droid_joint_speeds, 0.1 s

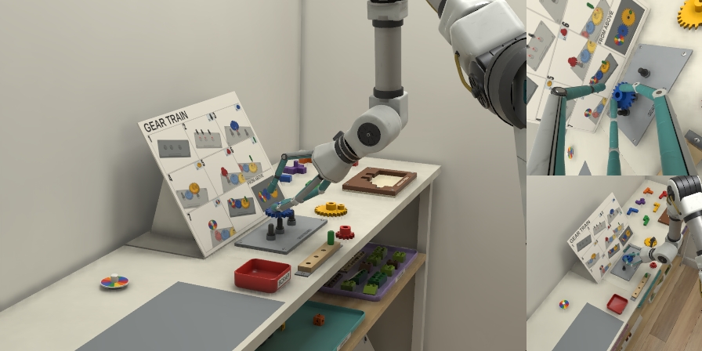R joints -23 133 -62 124 -38 -51 9, 361 -659 81, 60 -49 -63, -49 40 -77, 30, tips 0 -26 199, 17 9 201, -17 9 201. Torso joints 310. Base. Camera 521 1067 611, -7 -96 -26, -100 7 0

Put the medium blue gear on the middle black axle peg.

[-0.04, -0.02, 0.03, 0.02, 0.07, -0.03, -0.03, 0.91, 0.000, 0.000, 0.000, 0.000, 0.000, 0.000, 0.000, 0.000, 0.000, 0.000, 0.000, 0.000, 0.00]
